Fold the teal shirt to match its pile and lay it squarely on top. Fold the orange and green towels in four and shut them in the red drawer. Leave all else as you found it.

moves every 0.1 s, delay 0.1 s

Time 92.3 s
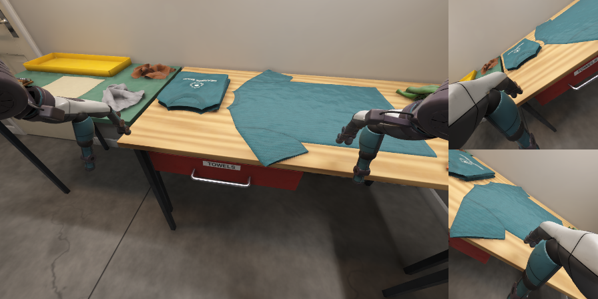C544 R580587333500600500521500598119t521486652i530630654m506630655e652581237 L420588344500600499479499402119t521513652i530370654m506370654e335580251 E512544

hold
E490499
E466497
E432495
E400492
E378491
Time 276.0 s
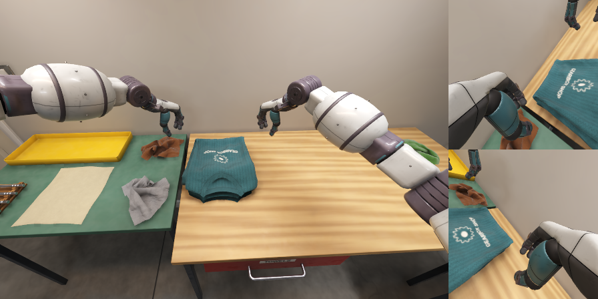C542 R549622421501600501451499587042t521527653i530589654m506590654e623588305 L441623421500600501451501413042t521473653i530411655m506410654e366535307 E500541

R511500491 L491501490
R505501498499498500500
L500501500
hold
R499500499t500498500i500502500m500501500 Lt500501500i500498500m500499500
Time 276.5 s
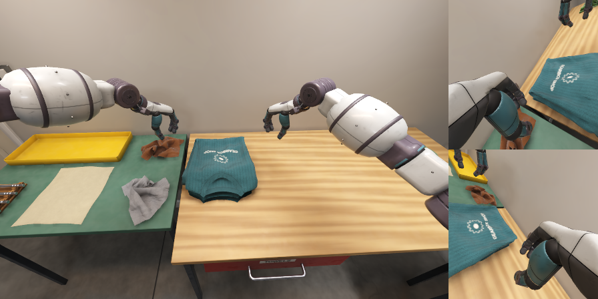C542 R554622416500600501443500582042t521527653i530589654m506590654e629587300 L437623416500600501444501417042t521473653i530411655m506410654e361536303 E500541

R497502493500503500500t500495500i500505500m500505500 L501502494500498500500t500505500i500495500m500495500e499495498
R495506487500506500500t500493500i500507500m500506500 L502506488500495500500t500507500i500493500m500493500e496492495
R493512479500509500500 L504511480500490500500m500495500
R491518472499512500500 L504516473499486500500
R490518471500514500500m500501500 L505517472500485500500
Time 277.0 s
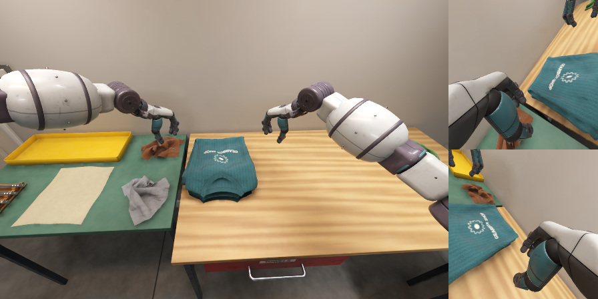C542 R552625411500600500450500587054t521521653i530595654m506595654e631589297 L437626411500600500451500413054t521479653i530405655m506404654e360534301 E500541

R489520473500514500500 L505520474500485500500
R490524476499514500500 L505523476499485500500
R491524480499513500500 L505524479499485500500
R492525483499513500500 L506524483500485500500e500513501
R493526486500513500500 L506525484500486500500e503514504
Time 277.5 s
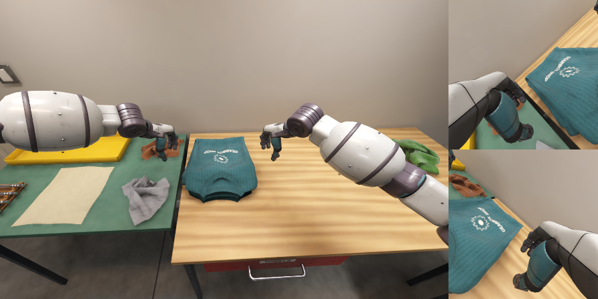C542 R547636397500600500474500597056t521520653i530596654m506596654e633597290 L440636397500600500477500403056t521480653i530404655m506404654e356538297 E500541

R494528488500510500500 L506526486500489500500e504516505
R494529490500507499500 L506529487500491500500e505517505
R495531492500506499500 L505532489500493500500
R495532494500506500500 L505532491500494500500
R496530495499505500500 L504530493499495500500
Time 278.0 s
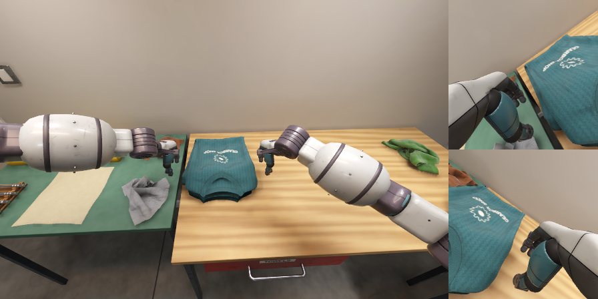C542 R544651392500600500491500600057t521520653i530596654m506596654e630606286 L443651390501600500497500400056t521480653i530404655m506404654e358547300 E500541

R498522498500503500500e496508499 L503521497500496500500
R499511500500502500500 L502511499
L501506498500499501500
Le502496502
hold
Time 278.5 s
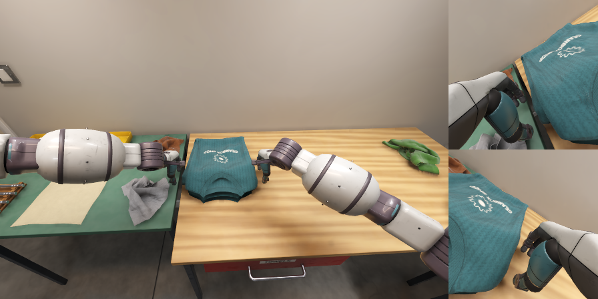C542 R542661390500600499497501600057t521520653i530596654m506596654e628610284 L445661388500600500503500400056t521480653i530404655m506404654e360554301 E500541

hold
hold
hold
R499500500 L501499501
R498501499 L504500501
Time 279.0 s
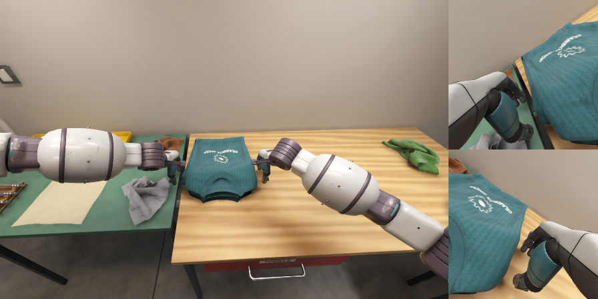C542 R542661390500600499497501600057t521520653i530596654m506596654e628610285 L445661388500600500503500400056t521480653i530404655m506404654e360553302 E500541

R496502498 L507500501
R495502498501500500500 L508501501
R494501499 L509500502
R494501499 L509500501
R494500499500499499500 L508500501
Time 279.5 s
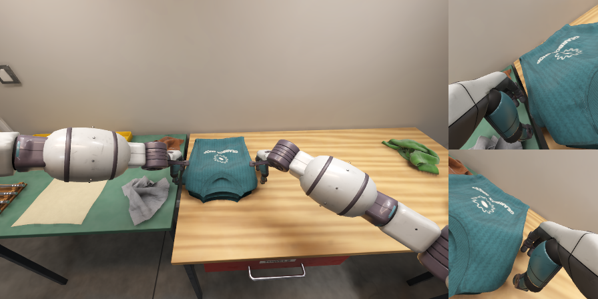C542 R540661389500600500497500600057t521520653i530596654m506596654e627611285 L448661388500600499503499400056t521480653i530404655m506404654e362554304 E500541

R494500499 L508500501
R493500499 L508500501
R493500500 L508499500
R492499500 L509499499501500500500
R492498500 L509497500e505498505
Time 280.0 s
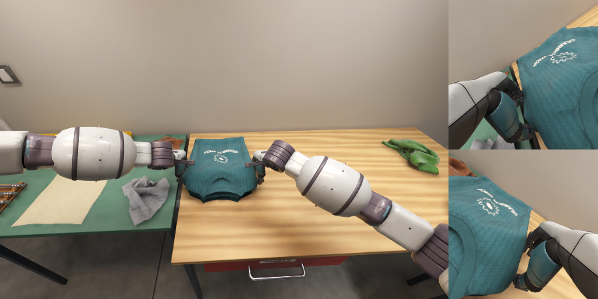C542 R537662389501600500496500600057t521520653i530596654m506596654e625612286 L452661389500600499503499400056t521480653i530404655m506404654e365554306 E500541

R492498500 L508497500
R493498500 L508497500
R492498500 L508498500
R491498500 L509498500
R491498500 L509498500
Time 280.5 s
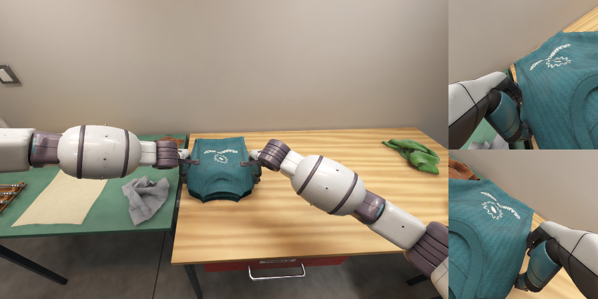C542 R533661389501600500496500600057t521520653i530596654m506596654e622613288 L457659389500600500503500400056t521480653i530404655m506404654e367554308 E500541

R492499500 L509499500
R494499500 L507500500
R495499500 L505500500
hold
hold
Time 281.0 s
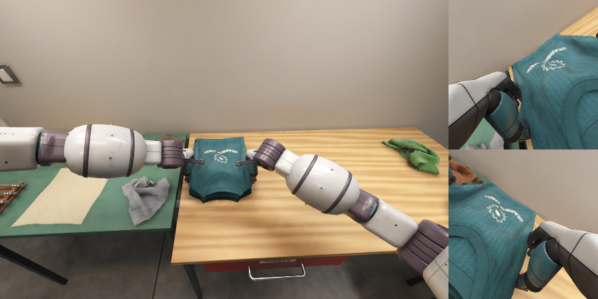C542 R529660389501600500497500600057t521520653i530596654m506596654e620614289 L461659389500600500503500400056t521480653i530404655m506404654e369555310 E500541

L500500500i499500500
hold
hold
hold
hold
Ri500500501 Li501500500
hold
hold
hold
hold
hold
Ri500500499
hold
hold
Li500499500
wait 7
Li500501500
hold
hold
hold
hold
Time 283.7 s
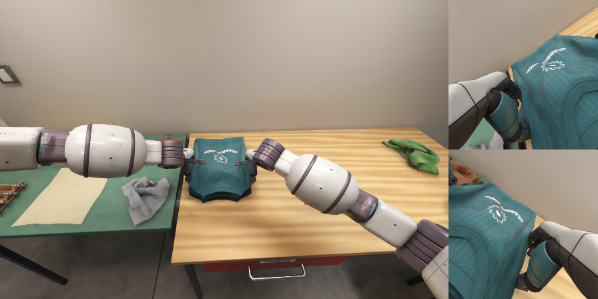C542 R529660389501600500496500600057t521519653i529597655m506596654e620614290 L461659389500600500503500400056t521481653i529404654m506404654e369555310 E500541

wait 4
Ri499500501 Li499500499
hold
hold
Ri500499500 Li500499500
Li501500501
Ri501500499
hold
hold
R498500500 L502500500
R496500500 L504500500
R495500500501500500500 L505500500e505498504
R495500501 L506501500
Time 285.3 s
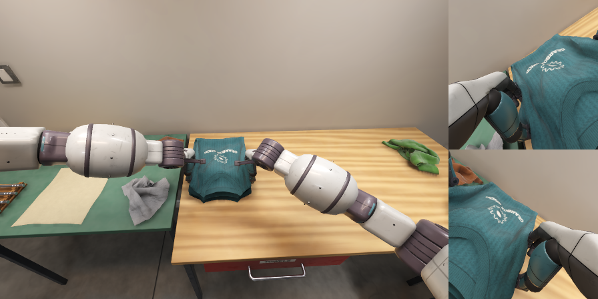C542 R528660389500600500496500600057t521519653i530596654m506596654e619614290 L462659389500600500503500400056t521481653i530404655m506404654e370555310 E500541

R495500500500500501500 L506500500
R495500500 L506500500i500499500
hold
R498500500
hold
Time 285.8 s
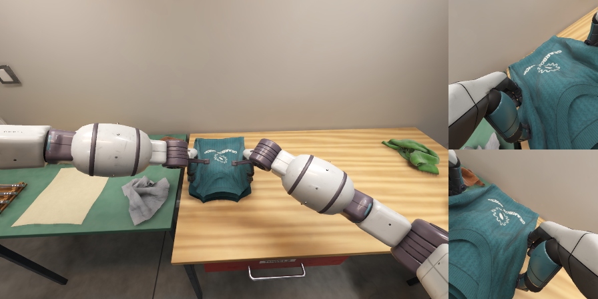C542 R525660389500600500497500600057t521519653i530596654m506596654e617615290 L465659389500600500503500400056t521481653i530404655m506404654e372555312 E500541

Rt501500500
hold
Ri501500500
R503500500i501500500 L498501500i500501500
R507500500i501500501 L493501500499500500500
R513499500i500500501e510494497 L487500499
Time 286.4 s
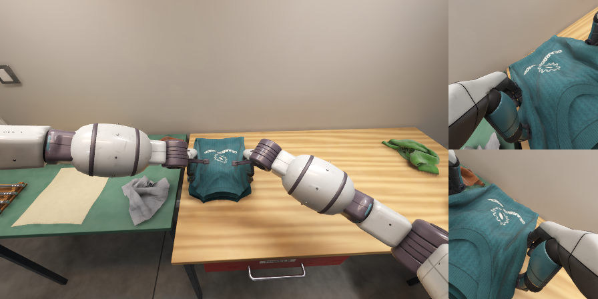C542 R526660389500600500497500600057t521519653i530596654m506596654e618615290 L464659389500600500503500400056t521481653i530404655m506404654e372555312 E500541

R518499500e513493495 L481499499
R520499500500501500500e514494493 L479500499
R519500500i499500499 L480500500
R517499500 L483499500e490496491
R515499500 L485498500500499500500e491495492
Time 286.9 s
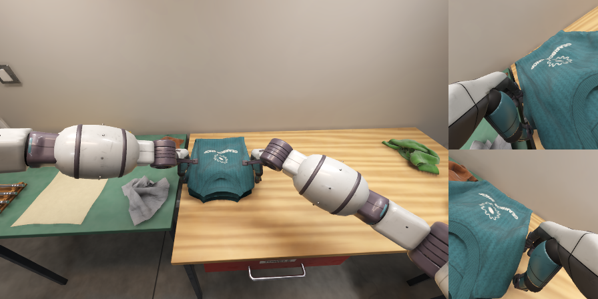C542 R535659389500600501497499600057t522519653i530596655m506596654e624612287 L454659388500600500503500400056t521481653i530404655m506404654e366554307 E500541

R514496500 L487496500e492495493
R512492499 L488493499e492494493
R511485500 L489487500e491491492
R510480500 L490482500e491489492
R507481500 L492482500e493490493
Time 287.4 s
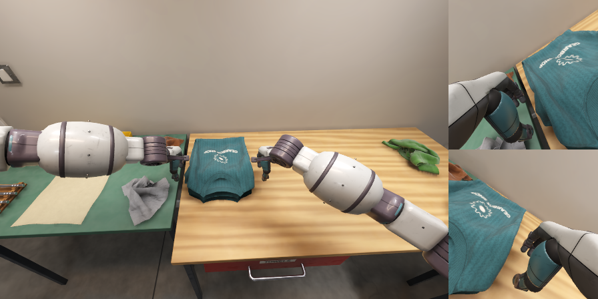C542 R542654389500600501497499600057t522519653i530596654m506596654e629608285 L448654388500600500504500400056t521481653i530404655m506404654e361550303 E500541

R506484500 L494485500e494492494
R503489500 L498490500e497494497
L500497499
L500499501
hold
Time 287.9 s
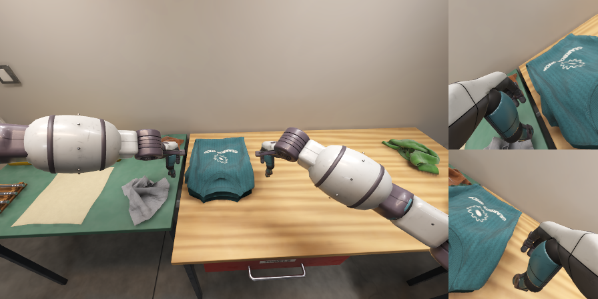C542 R544649389500600500497500600057t522519653i530596654m506596654e631605285 L446649388500600500504500400056t521481653i530404655m506404654e359547301 E500541

hold
R498497501t500496500i500504500m500504500 L502497500t500503500i500496500m500496500
R496493502t500493500i500507500m500508500 L505493501t500507500i500493500m500493500
R493489504t500491500i500509500m500510500 L508489502t500509500i500490500m500490500
R490488505 L509488503500501500500m500493500
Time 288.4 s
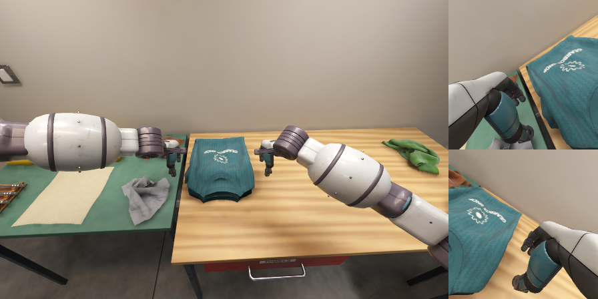C542 R543647389500600500497500600066t522515653i530601654m506601654e631605286 L447647389500600500504500400065t521485653i530399655m506399654e359546301 E500541

R489488505500499499500m500503500 L510488503
R488490505 L511490503
R488493505 L512493502
R488496505 L512495502e508496508
R487499504 L513498502e509497509
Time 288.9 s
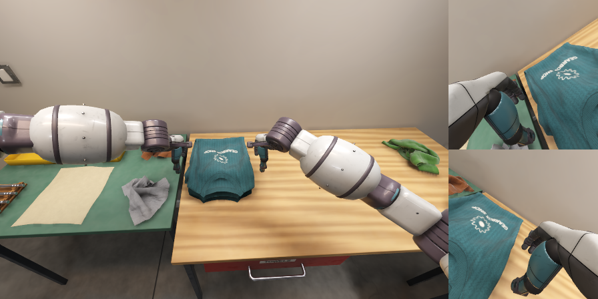C542 R537641392501600500497500600076t522510653i530606654m506606654e626605291 L453642390500600500503500400075t521490653i530394655m506394654e362545304 E500541

R485501504 L515500503e510499510
R483502505 L517503502e511502510
R482502505 L518503502e512503511
R484503504 L516504502e511503509
R487506502 L513506501e510504508
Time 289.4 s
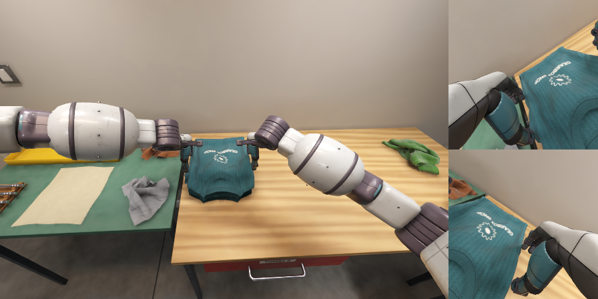C542 R529642394501600500497500600076t522510653i530606654m506606654e619606296 L461642391500600500503500400075t521490653i530394655m506394654e367544309 E500541

R491504502 L509504501e506503505
R495508500 L504507499e504504503
R498510500 L502510499e502505502
R499510501 L501510501
R499515499 L501515500
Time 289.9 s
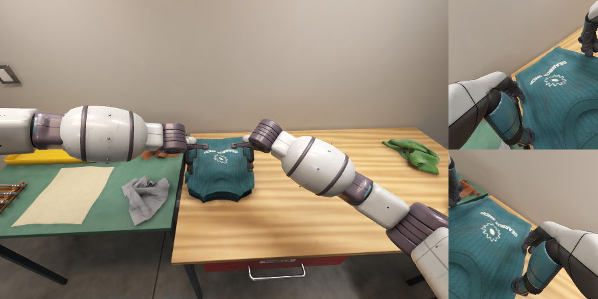C542 R525646395501600501497499600076t522510653i530606654m506606654e616608298 L465646392500600500503500400075t521490653i530394655m506394654e371546312 E500541

R499516500 L501515500
R500517500 L501516500
R500519500e500504497 L500518500
R500516500 L500516500
R500512500 L500511500e503504502
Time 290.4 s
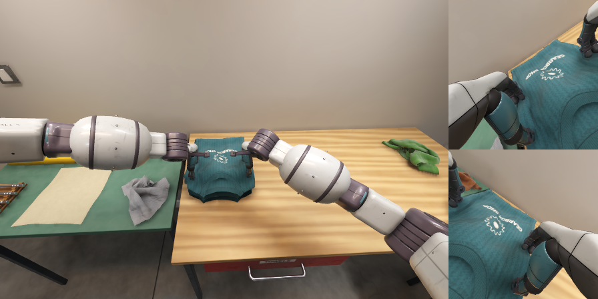C542 R525655395501600500497500600076t522510653i530606654m506606654e615611296 L465655391500600500503500400075t521490653i530394655m506394654e372552313 E500541

R500507500 L501506500
L500502500
hold
hold
hold
R500493500t499499500 L500493501
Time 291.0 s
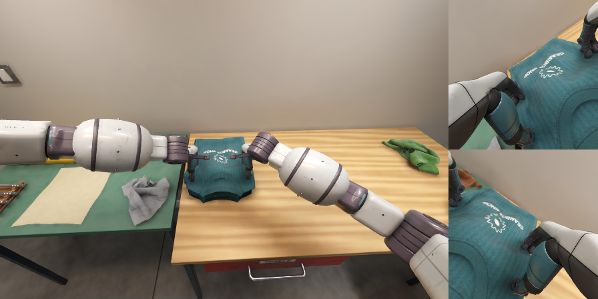C542 R525657395501600500497500600076t522510653i530606654m506606654e615612295 L465657391500600500503500400075t521490653i530394655m506394654e373553313 E500541

R500485500 L500485501
R500475501499500501500t500499500 L500477500
R501472500 L500474499e496484497
R501473500 L499475500e496483497
R502479499500499500500 L498479500500501500500e495486497
